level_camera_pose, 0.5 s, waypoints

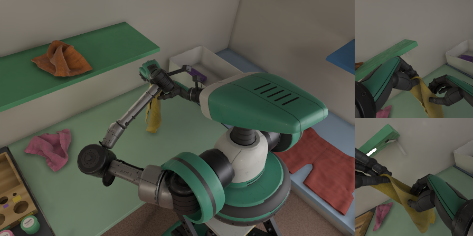R -9 775 872, -90 38 -21, -22 1 97, 22, tips 15 28 124, 21 65 125, 4 65 125, -12 66 122, -28 68 109. L -31 678 866, 1 89 46, 46 40 -79, 0, tips 15 -37 125, 21 -51 126, 4 -50 126, -13 -47 122, -28 -49 109. Base. Camera 1015, 6 72 69, 100 -9 0
R498694468410538479478501597022t500500500i500500500m500500500r500500500l500500500 L492670467501589546546540421000t500500500i500500500m500500500r500500500l500500500 B500500500

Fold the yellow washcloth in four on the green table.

R497695468410538479478501597024t500499500m500502500 Lt502481492i499511496m501506497r500499500l500499500
